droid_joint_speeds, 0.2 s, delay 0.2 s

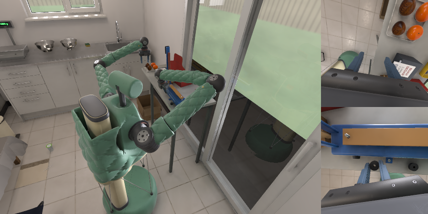R joints 121 13 -98 119 95 -81 107, 559 161 60, 37 -1 -93, -3 -100 0, 25. L joints 129 77 -105 97 -79 112 -86, 650 638 164, 0 0 -100, 96 -28 0, 60. Torso joints 487. Base. Camera -304 -828 885, 50 62 -61, 79 -62 2

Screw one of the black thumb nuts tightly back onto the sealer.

[-0.22, 0.21, 0.28, -0.16, 0.05, 0.26, -1.84, 0.82, 0.00, 0.00, 0.00, -0.01, 0.00, 0.00, 0.00, 0.45, -0.001, 0.000, 0.000, 0.00]
